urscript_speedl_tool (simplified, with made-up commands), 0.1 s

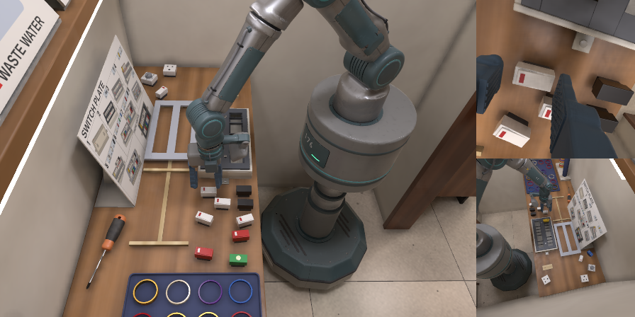R -33 820 604, 9 100 0, 100 -9 3, 52. Base. Camera 1731, 3 76 65, 100 -4 0

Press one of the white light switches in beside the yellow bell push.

speedl(in_tool([0.002, -0.008, 0.043, 0.00, 0.00, 0.00]), a=5)
rq_move(109)
set_base([0.000, 0.000, 0.00])
